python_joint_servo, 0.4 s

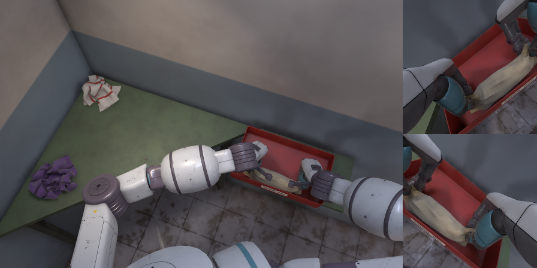R joints 72 119 -87 137 39 -40 85, 326 -570 54, -12 10 -99, 81 -56 -16, 0, tips 18 45 153, 28 65 155, 6 54 151. L joints 90 -11 -87 93 45 -79 49, 454 -434 47, -12 11 -99, -59 79 16, 0, tips 20 -43 153, 27 -64 155, 6 -58 152. Torso joints 454. Base. Camera 111 -87 1286, 40 -16 -90, -38 -92 0
right.servo_j([1.251, 2.081, -1.516, 2.393, 0.681, -0.706, 1.489])
right.gripper.move(0.000)
right.move_thumb(0.018, 0.045, 0.153)
right.move_index(0.028, 0.065, 0.155)
right.move_middle(0.006, 0.054, 0.151)
left.servo_j([1.566, -0.197, -1.525, 1.616, 0.780, -1.374, 0.859])
left.gripper.move(0.000)
left.move_thumb(0.020, -0.043, 0.153)
left.move_index(0.027, -0.064, 0.155)
left.move_middle(0.006, -0.058, 0.152)
torso.move(0.454)
base.move(0.000, 0.000, 0.000)

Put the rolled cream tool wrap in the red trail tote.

right.servo_j([1.220, 2.064, -1.486, 2.358, 0.810, -0.696, 1.416])
right.move_thumb(0.024, 0.071, 0.143)
right.move_index(0.029, 0.043, 0.146)
right.move_middle(0.007, 0.052, 0.150)
left.servo_j([1.565, -0.217, -1.517, 1.564, 0.842, -1.411, 0.833])
left.move_thumb(0.025, -0.072, 0.142)
left.move_index(0.029, -0.043, 0.146)
left.move_middle(0.007, -0.053, 0.150)
